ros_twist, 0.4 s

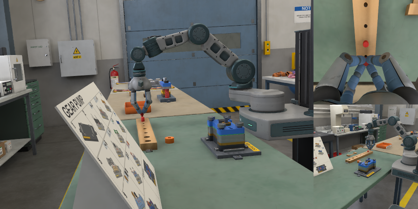R 595 -185 923, 0 0 -100, 70 -71 0, 9, tips 0 -13 157, 14 0 157, 0 16 157, -15 0 157. Base. Camera 656 1271 1177, -9 -98 -16, -99 10 -6

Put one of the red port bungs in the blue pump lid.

twist: {linear: {x: -0.098, y: 0.147, z: 0.114}, angular: {x: 0.00, y: 0.00, z: 0.00}}
gripper: {position: 0.000}
thumb: {thumb_x: 0.000, thumb_y: 0.000, thumb_z: 0.000}
index: {index_x: 0.000, index_y: 0.000, index_z: 0.000}
middle: {middle_x: 0.000, middle_y: 0.000, middle_z: 0.000}
ring: {ring_x: 0.000, ring_y: 0.000, ring_z: 0.000}
cmd_vel: {linear: {x: 0.000, y: 0.000}, angular: {z: 0.000}}
